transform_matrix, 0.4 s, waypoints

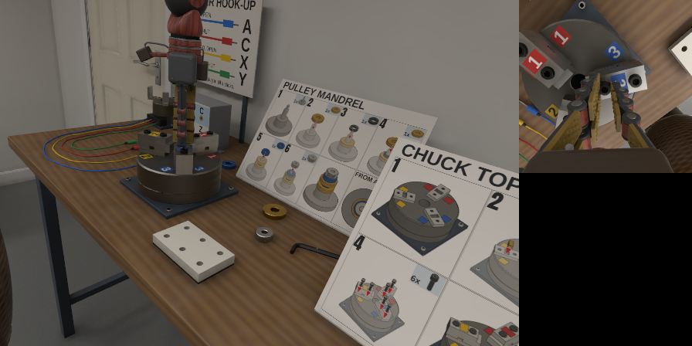R 481 -266 154, 0 0 -100, -91 -42 0, 13. Camera -149 -656 408, 87 28 -41, 35 -93 11
matrix: 0.421 -0.907 0.000 0.481 -0.907 -0.421 0.003 -0.266 -0.003 -0.001 -1.000 0.154; gripper: 0.013

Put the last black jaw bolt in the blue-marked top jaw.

matrix: -0.503 -0.864 -0.003 0.480 -0.864 0.503 0.004 -0.266 -0.002 0.004 -1.000 0.153; gripper: 0.000
